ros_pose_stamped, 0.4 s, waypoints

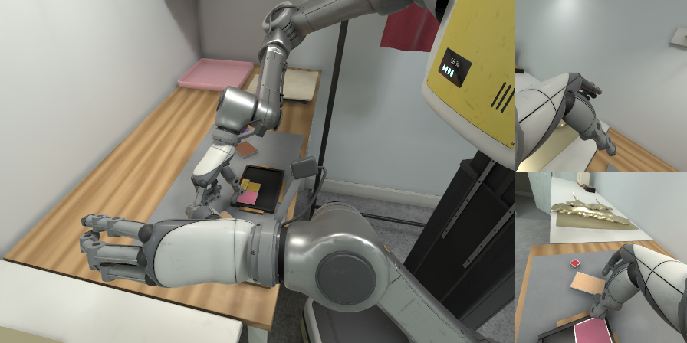R 524 -86 52, -18 29 -94, 85 52 0, 27, tips 15 21 122, 17 81 123, 7 47 80, -11 43 71. L 604 121 277, 58 -72 -39, -81 -48 -34, 104, tips 9 10 133, 25 -112 135, 7 -113 135, -11 -113 131. Base. Camera 495 369 555, -8 -75 -66, -99 12 -1
right_pose: {position: {x: 0.5235, y: -0.0862, z: 0.0524}, orientation: {x: -0.480, y: -0.860, z: -0.085, w: 0.153}}
right_gripper: {position: 0.0272}
right_thumb: {thumb_x: 0.0148, thumb_y: 0.0205, thumb_z: 0.1220}
right_index: {index_x: 0.0167, index_y: 0.0810, index_z: 0.1235}
right_middle: {middle_x: 0.0069, middle_y: 0.0468, middle_z: 0.0801}
right_ring: {ring_x: -0.0106, ring_y: 0.0435, ring_z: 0.0712}
left_pose: {position: {x: 0.6039, y: 0.1208, z: 0.2774}, orientation: {x: 0.672, y: -0.491, z: 0.536, w: 0.141}}
left_gripper: {position: 0.1037}
left_thumb: {thumb_x: 0.0088, thumb_y: 0.0099, thumb_z: 0.1331}
left_index: {index_x: 0.0249, index_y: -0.1125, index_z: 0.1348}
left_middle: {middle_x: 0.0065, middle_y: -0.1125, middle_z: 0.1353}
left_ring: {ring_x: -0.0114, ring_y: -0.1132, ring_z: 0.1313}
base: {forward: 0.0000, left: 0.0000, turn_left: 0.000}

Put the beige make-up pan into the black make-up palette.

right_pose: {position: {x: 0.5302, y: -0.0791, z: 0.0486}, orientation: {x: -0.460, y: -0.870, z: -0.082, w: 0.155}}
right_gripper: {position: 0.0273}
right_thumb: {thumb_x: 0.0149, thumb_y: 0.0201, thumb_z: 0.1219}
right_middle: {middle_x: 0.0069, middle_y: 0.0469, middle_z: 0.0795}
right_ring: {ring_x: -0.0106, ring_y: 0.0435, ring_z: 0.0713}
left_pose: {position: {x: 0.6031, y: 0.1205, z: 0.2779}, orientation: {x: 0.672, y: -0.491, z: 0.536, w: 0.141}}
